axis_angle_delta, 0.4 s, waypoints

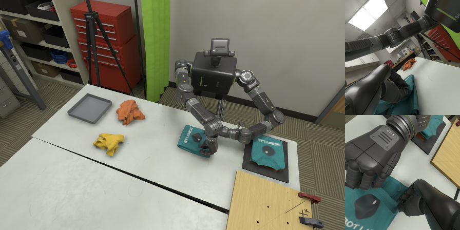R 625 35 54, -7 -57 -82, 11 81 -58, 0, tips 15 37 126, 22 51 126, 2 50 126, -13 46 121, -27 49 109. L 490 46 52, -9 -66 -74, 9 74 -67, 0, tips 13 -38 124, 22 -51 126, 4 -52 126, -13 -48 122, -27 -49 109. Base. Camera 1304 6 1026, -66 -16 -73, -25 97 2

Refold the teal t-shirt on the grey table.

right position: 0.0 0.1 -0.2; rotation: -0.79 0.18 -0.59 0.4; thumb: 0.4 3.6 -1.7; index: -0.3 -2.0 -0.9; middle: 0.3 -1.0 -0.5; ring: 0.0 0.0 0.0; little: 0.0 0.0 0.0
left position: 0.0 0.1 -0.2; rotation: -0.79 0.26 -0.55 0.1; thumb: 0.6 -3.3 -1.6; index: -0.3 1.9 -1.0; middle: 0.1 1.0 -0.6; ring: 0.0 -0.1 0.0; little: 0.0 0.0 0.0
base: 0.0 0.0 0.0
